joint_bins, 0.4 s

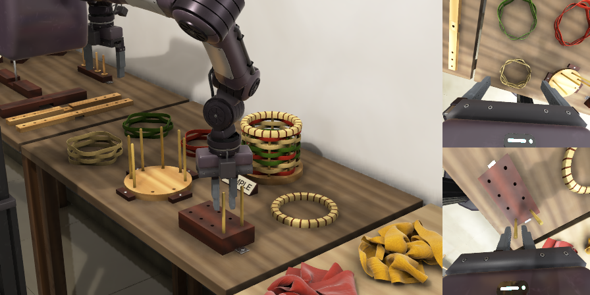R joints 72 82 -118 116 -49 -20 55, 284 -356 112, 0 0 -100, 88 -47 0, 22. L joints 100 67 -118 121 -71 -6 -24, 373 284 237, 0 0 -100, 26 -97 0, 110. Torso joints 901. Base. Camera -566 -1444 821, 56 73 -39, 79 -61 -1

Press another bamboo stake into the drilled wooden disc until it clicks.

122 106 106 105 159 130 125 51 128 129 128 129 128 128 128 255 128 128 128 128
